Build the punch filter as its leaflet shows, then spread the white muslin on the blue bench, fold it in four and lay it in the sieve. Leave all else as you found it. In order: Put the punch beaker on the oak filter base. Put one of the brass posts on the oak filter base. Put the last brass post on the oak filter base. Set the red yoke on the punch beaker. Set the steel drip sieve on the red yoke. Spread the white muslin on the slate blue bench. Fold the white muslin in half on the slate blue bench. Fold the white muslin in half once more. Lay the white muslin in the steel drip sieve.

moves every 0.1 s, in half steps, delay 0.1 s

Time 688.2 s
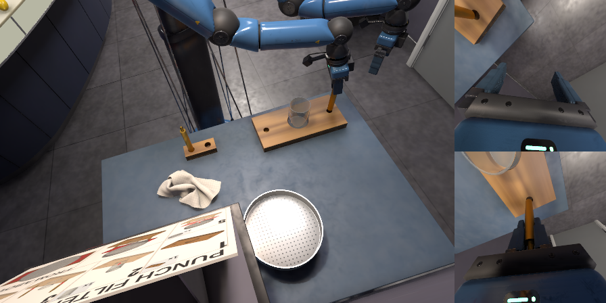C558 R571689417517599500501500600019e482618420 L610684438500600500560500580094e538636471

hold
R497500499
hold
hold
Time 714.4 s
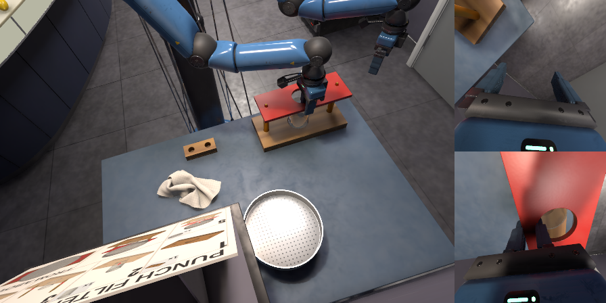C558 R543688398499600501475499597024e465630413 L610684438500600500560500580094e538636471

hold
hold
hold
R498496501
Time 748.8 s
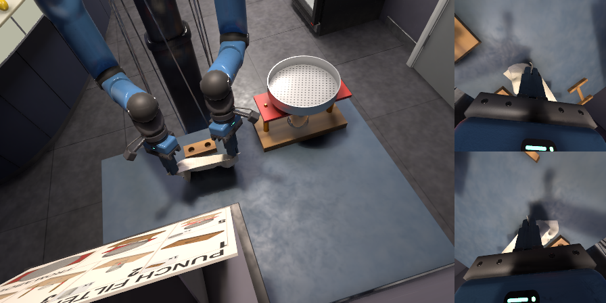C558 R436684344507596473414520547002e385651420 L482684356507596473449480416002e488651448

R514550449511500503500 L514550449511500503500
R512552450511500503500 L515552451513500502500
R510552451513500502500 L513552452513500502500
R511552453514500504500 L513552452514500504500
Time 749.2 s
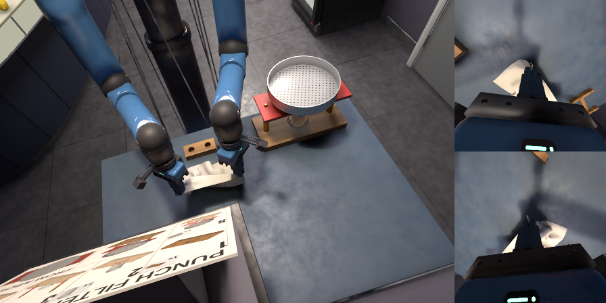C558 R439696332505598482414513549002e392650409 L485696345505598482450487415002e487650434

R511552453514500504500 L514552454514500504500
R514554454511500503500 L514552454511500503500
R513554452511500503500 L513554452511500503500
R511554453511500503500 L511554453511500503500
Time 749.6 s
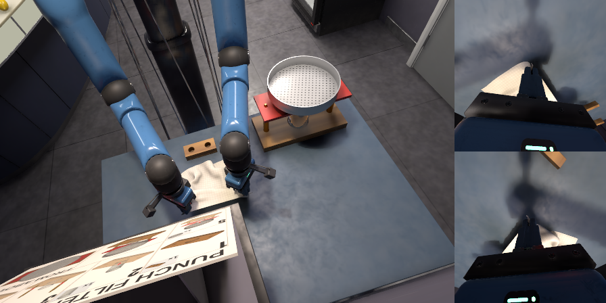C558 R442708322502600492413506550002e399646395 L488708334502600492450494414002e488646419

R512552455508500502500 L512552455508500502500
R510546460505500502500 L512546459505500502500
R509536466 L509536466503500501500
R506526474 L506526474
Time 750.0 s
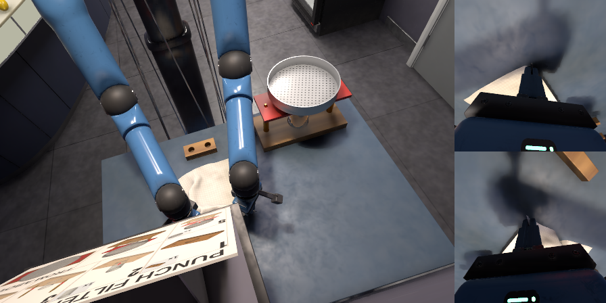C558 R444720312500600499413500550002e407637379 L490720324500600499450499413002e489637401

R504516482500500500500 L505518484
R502506492 L502508492
L502502499
hold
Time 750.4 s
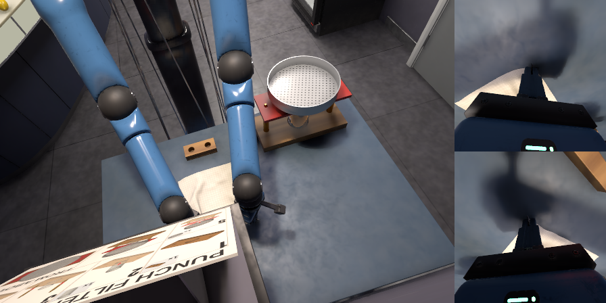C558 R445724307500600500413500550002e411631371 L491724320500600500450500413002e490631393

hold
R500502500500500500540 L500502500500500500540
R500502500500500500540 L501502502500500500540
R498502501500500500540 L501502502500500500540
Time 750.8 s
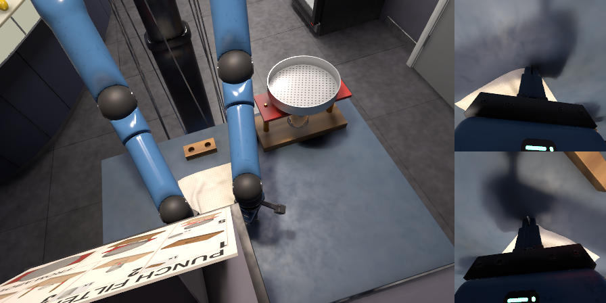C558 R445724307500600499413501550002e411632372 L491724320500600499450499413002e490632393

R498502501501500502540 L500502500500500500540
R500502500501500502536 L500502500502500499537
hold
L499502503500500500500
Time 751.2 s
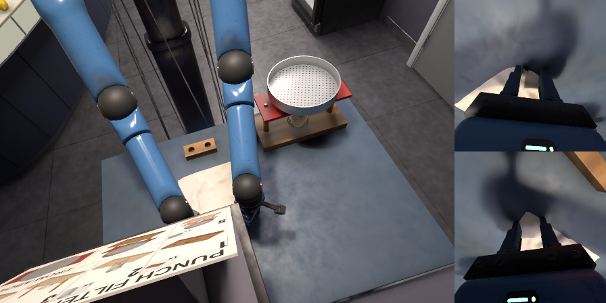C558 R445724307500600499413500550045e411631371 L492724320500600500450500413042e490631392

R499502503
R499500503 L501500502
R499488503 L500488500
R500474500 L500474500
